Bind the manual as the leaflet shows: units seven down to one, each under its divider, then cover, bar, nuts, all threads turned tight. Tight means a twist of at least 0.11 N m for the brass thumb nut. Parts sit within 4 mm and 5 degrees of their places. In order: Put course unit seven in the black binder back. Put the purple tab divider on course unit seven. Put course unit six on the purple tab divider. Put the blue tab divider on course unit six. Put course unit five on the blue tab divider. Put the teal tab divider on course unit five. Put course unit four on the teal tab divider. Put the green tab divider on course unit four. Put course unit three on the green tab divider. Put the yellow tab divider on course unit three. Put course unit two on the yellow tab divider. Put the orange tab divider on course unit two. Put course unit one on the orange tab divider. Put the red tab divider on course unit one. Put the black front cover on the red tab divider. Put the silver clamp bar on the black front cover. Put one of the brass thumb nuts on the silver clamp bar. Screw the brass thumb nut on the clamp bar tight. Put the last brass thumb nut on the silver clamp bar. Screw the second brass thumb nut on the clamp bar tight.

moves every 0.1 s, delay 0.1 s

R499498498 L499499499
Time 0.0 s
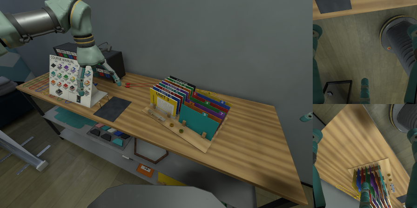C542 R623573297500600500400500504142t500418647i571541647m429541647e642535233 L440571364500600500600500496142t500582647i571459647m429459647e400520307 E502541

R499496498 L499496499
R499488498e499488501 L499489499e502491502
R499479498e500479501 L499479498e502481501
R499471498e500470501 L499471498e502473501
R499469498e500469501 L498469498e502471502
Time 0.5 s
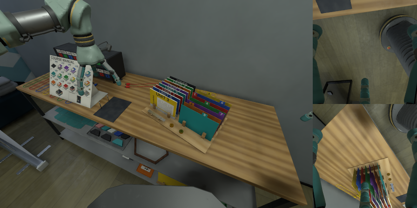C542 R623572297500600500400500504142t500418647i571541647m429541647e642533233 L440570364500600500600500496142t500582647i571459647m429459647e400518306 E502541

R499473498e500473501 L498474498e501475502
R499482498e500481502 L498483499e501484502
L499492499
hold
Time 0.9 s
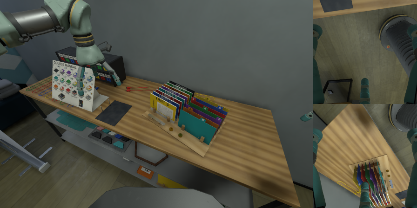C542 R623572298500600500400500504142t500418647i571541647m429541647e642534233 L440570364500600500600500496142t500582647i571459647m429459647e400520307 E502541

hold
hold
hold
B501501501
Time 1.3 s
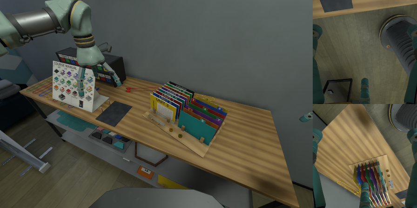C542 R623573297500600500400500504142t500418647i571541647m429541647e642535233 L440571364500600500600500496142t500582647i571459647m429459647e400520306 E502541

B507504503
B516509506
R498498501 B527515509
B535520512
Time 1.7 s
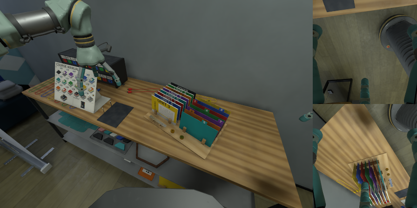C541 R623573298499600500400499504142t500418647i571541647m429541647e641534233 L439570365499600500600501496142t500582647i571459647m429459647e399520308 E502541

B543524515
B548527518
B551530519
B552531520
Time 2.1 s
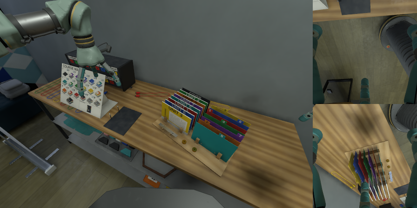C542 R623573298500600500400500504142t500418647i571541647m429541647e643534229 L439571365500600500600500496142t500582647i571459647m429459647e402520305 E502541

B552530519
B549528518
B544525516
B538522514
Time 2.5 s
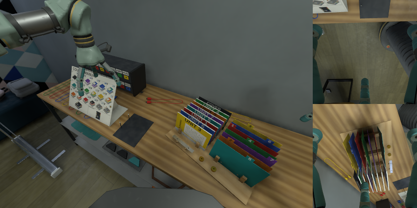C542 R623572297500600500400500504142t500418647i571541647m429541647e644534229 L440571364500600500600500496142t500582647i571459647m429459647e402520304 E502541

B530517512
B521512508
B511506504
hold
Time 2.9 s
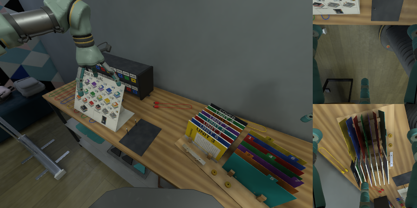C542 R623572296500600500400500504142t500418647i571541647m429541647e643535230 L440571363500600500600500496142t500582647i571459647m429459647e401520304 E502541

hold
hold
hold
hold
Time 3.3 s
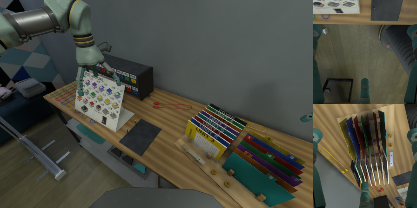C542 R623572297500600500400500504142t500418647i571541647m429541647e642535233 L440570364500600500600500496142t500582647i571459647m429459647e399520307 E502541

hold
hold
hold
hold
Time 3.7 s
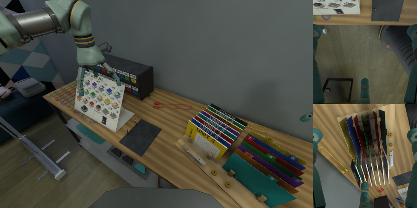C542 R623572297500600500400500504142t500418647i571541647m429541647e642534232 L440571364500600500600500496142t500582647i571459647m429459647e400520306 E502541

hold
hold
hold
hold
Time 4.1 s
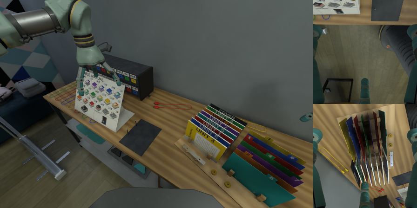C542 R623573298500600500400500504142t500418647i571541647m429541647e642535233 L440570364500600500600500496142t500582647i571459647m429459647e400520307 E502541

E497502
E481514
E457531
E440544
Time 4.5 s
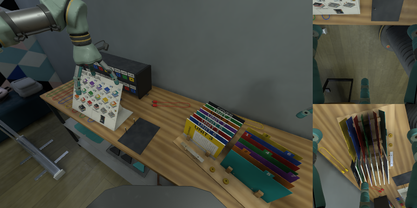C543 R621572302500600500400500500142t500418647i571541647m429541647e642534238 L435570363500600500600500500142t500582647i571459647m429459647e397519303 E500543

E443542
hold
hold
hold
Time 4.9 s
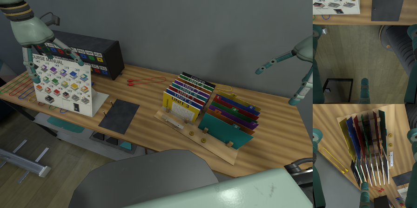C552 R603569328500600500402500479142t500418647i571541647m429541647e636531270 L408567348500600500598500521142t500582647i571459647m429459647e383516282 E488552

hold
hold
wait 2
R500499495500497501500t500507500i494496500m506496500 L499501500501499499500
R500500492500493502500t500512500i490494500m510494500 L498504501501497498500
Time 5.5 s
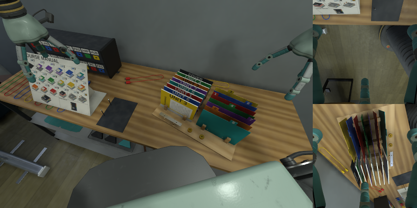C553 R601569330500600500402500478142t500418647i571541647m429541647e636531272 L407567347500600500598500522142t500582647i571459647m429459647e383516281 E487552

R500501487501486504500t500511500i490494500m510494500 L498507502501496497500
R500502483501480505500t500509499i491495499m509495499 L498508502501496497500
R500503483501479505500t500506500i491495500m509495500e505534500 L498508502502496497500
R499503486500481504500t500505500i490495500m510495500e503527502 L498508502502496497500
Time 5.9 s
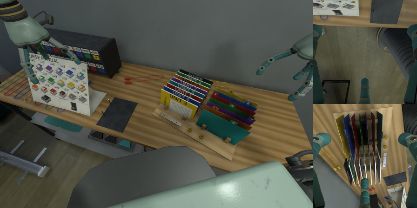C553 R601569327496600500406497467121t500431647i559534647m441534647e637536270 L407569348502600501597498525142t500582647i571459647m429459647e382518281 E487552

R498503489500484504500t500506500i490494500m510494500e503510496 L498508502502496497500
R498503490500486503500t500507500i490494500m510494500e503496489 L498508503501496497500
R498504490501485504500t500508500i490494500m510494500 L497509503501495496500
R496506490502481505500t500508500i490494500m510494500 L497512504502493495500
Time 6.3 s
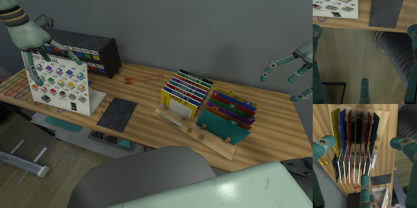C553 R601570324491600499415492447095t500440647i546527647m454527647e638541269 L406572350506600503595494530142t500582647i571459647m429459647e380521281 E487552

R493510491502475506500t500508500i490494500m510494500 L497517506503491494500
R490512493503470507500t500508500i490494500m510494500 L496521508504490493500
R487514496503468507500t500509500i489494500m511494500 L496524510504489491500
R486514500504468507500t500511500i489494500m511494500 L495526511504488491500
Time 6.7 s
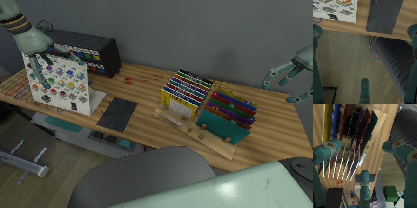C553 R598574322485599498434489426070t500450647i535520647m465520647e639538264 L406577353512599506591487538142t500582647i571459647m429459647e379526281 E487552

R484515502505468506500t500512500i489494500m511494500 L495526511504487490500
R482514503505468506500t500512500i489494500m511494500 L495526510505487491500
R481514504506467506500t500512500i493496500m507496500 L495526510505487491500
R480514505506467505500t500513500i495497500m505497500 L495526510505487491500
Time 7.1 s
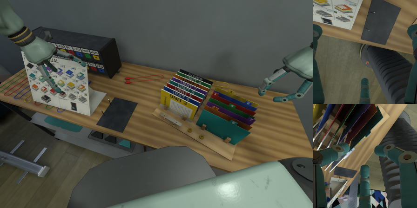C553 R593578323479598497464489407042t500464647i522513647m478513647e639539265 L405586357521597513583476550142t500582647i571459647m429459647e376534281 E487552

R480514506506467505500t500513500i496498500m504498500 L496526510504487491500
R479514508506468504500t500504499i494496498m506496498 L496525510504488491500
R479513509507468504500t500513494i481489490m519489490 L496523509504489491500
R478513510507468503500t500504499i495497498m505497498 L496522509504490492500
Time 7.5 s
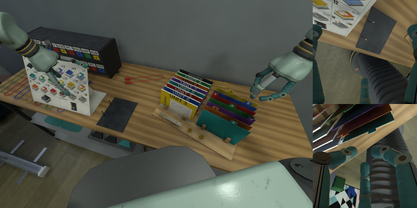C553 R587583325476597495500495400024t500476646i516509646m484509646e638544270 L404594361528594520573466559142t500582647i571459647m429459647e373542279 E487552

R478512510508467503500t500513495i488493493m512493493 L496520508504490493500
R477511510508467502500t500497503i510506505m490506505 L497516506503492494500
R477511511508467502500 L498513504502493495500
R477511512508467501500 L498510503502495496500
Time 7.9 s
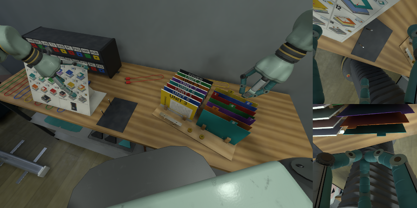C553 R580587329475597494536503407010t500484644i510506643m490506643e636553279 L403601364532591527563458565142t500582647i571459647m429459647e372549278 E487552

R477511513508467501500 L499508502502496497500
R477511514508468500500 L499505501501497498500
R476510515508468500500
R477510515508468499500
